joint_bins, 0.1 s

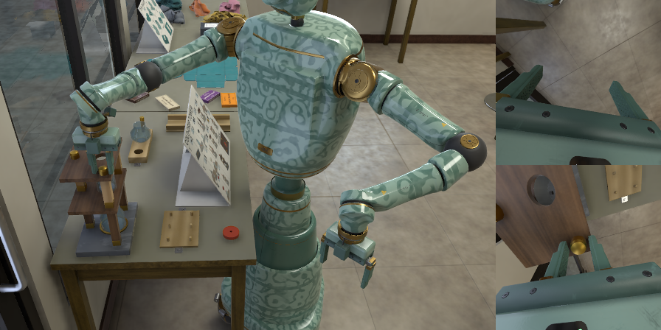R joints 76 20 -55 58 108 -131 36, 592 -208 307, 0 0 -100, -66 75 0, 34. L joints 26 80 -46 115 97 -87 58, 330 421 170, 0 0 -100, 0 100 0, 110. Torso joints 448. Base. Camera 1099 753 1051, -62 -53 -58, -67 74 3

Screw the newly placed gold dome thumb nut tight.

126 127 132 128 126 125 88 78 128 128 128 128 128 128 128 255 128 128 128 128
